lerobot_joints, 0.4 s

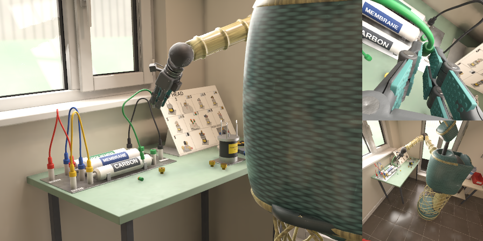R joints 130 64 43 126 56 68 -110, 715 -380 1063, 60 -24 -77, -9 -97 24, 13. Torso joints 690. Base. Camera -200 1024 1316, 49 -85 -19, -87 -50 -2
{"j1.pos": 130.1, "j2.pos": 63.6, "j3.pos": 43.1, "j4.pos": 126.4, "j5.pos": 55.5, "j6.pos": 68.0, "j7.pos": -110.2, "grip.pos": 12, "t1.pos": 690.4, "forward.pos": 0.0, "left.pos": 0.0, "turn_left.pos": 0.0}

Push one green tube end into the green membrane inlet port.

{"j1.pos": 123.8, "j2.pos": 56.7, "j3.pos": 46.0, "j4.pos": 120.3, "j5.pos": 56.7, "j6.pos": 62.3, "j7.pos": -106.9, "grip.pos": 0, "t1.pos": 690.3, "forward.pos": -0.1, "left.pos": 0.0, "turn_left.pos": 0.0}
